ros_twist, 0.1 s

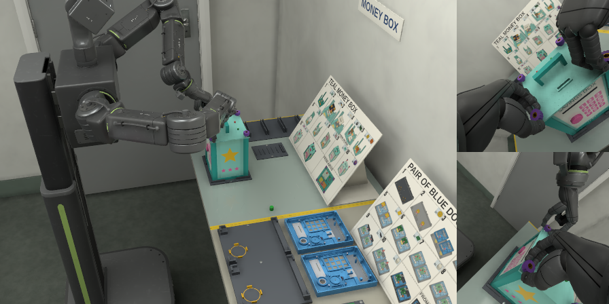R 415 -73 188, 0 0 -100, -6 100 0, 16, tips 12 25 105, 20 54 106, 6 53 107, -8 33 55, -18 33 50. L 413 65 188, 0 0 -100, -100 -1 0, 16, tips 13 -25 105, 20 -53 105, 5 -53 105, -8 -33 56, -17 -32 50. Base. Camera 198 -1426 1092, 16 80 -58, 98 -21 -2

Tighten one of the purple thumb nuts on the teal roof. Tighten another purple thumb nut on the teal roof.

right_twist: {linear: {x: 0.000, y: 0.000, z: 0.000}, angular: {x: -0.03, y: 0.00, z: -1.53}}
right_gripper: {position: 0.000}
right_thumb: {thumb_x: 0.009, thumb_y: 0.054, thumb_z: -0.019}
right_index: {index_x: -0.007, index_y: -0.027, index_z: -0.012}
right_middle: {middle_x: -0.004, middle_y: -0.028, middle_z: -0.012}
right_ring: {ring_x: 0.001, ring_y: -0.003, ring_z: -0.012}
right_little: {little_x: 0.000, little_y: 0.002, little_z: -0.012}
left_twist: {linear: {x: 0.000, y: 0.000, z: 0.000}, angular: {x: 0.00, y: 0.01, z: -1.59}}
left_gripper: {position: 0.015}
left_thumb: {thumb_x: 0.001, thumb_y: -0.036, thumb_z: -0.009}
left_index: {index_x: 0.000, index_y: 0.000, index_z: 0.000}
left_middle: {middle_x: -0.001, middle_y: -0.012, middle_z: -0.003}
left_ring: {ring_x: 0.000, ring_y: 0.000, ring_z: 0.000}
left_little: {little_x: 0.000, little_y: 0.000, little_z: 0.000}
cmd_vel: {linear: {x: 0.000, y: 0.000}, angular: {z: 0.00}}
